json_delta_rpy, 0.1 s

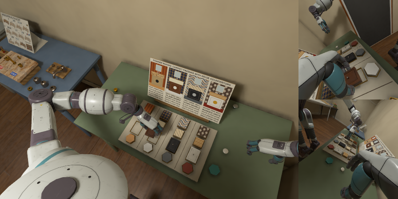R 567 -441 202, -1 -1 -100, 7 100 -1, 70, tips 22 12 153, 34 103 155, 9 103 154. L 485 123 88, 1 0 -100, -8 100 0, 52, tips 21 -21 153, 34 -93 154, 9 -93 154. Base. Camera 160 -197 1143, 41 35 -84, 49 -86 -13

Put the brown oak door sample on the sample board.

{"right": {"grip": 0.60}, "left": {"position": {"x": -2.8, "y": -4.1, "z": -6.7}, "rotation": {"roll": 0.0, "pitch": 0.1, "yaw": -0.9}, "grip": 0.31}}
